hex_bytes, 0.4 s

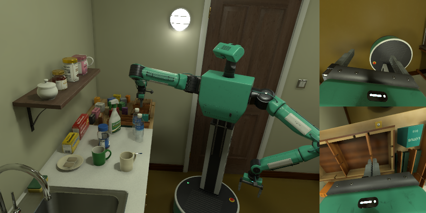R -118 807 1816, -1 100 0, -2 0 -100, 3. L 647 1065 1102, 0 100 0, -89 0 45, 110. Base. Camera 1804, 2 41 91, 100 -6 0

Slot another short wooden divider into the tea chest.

7FE7FE8B980681F802FFF800800800800800800000800800800
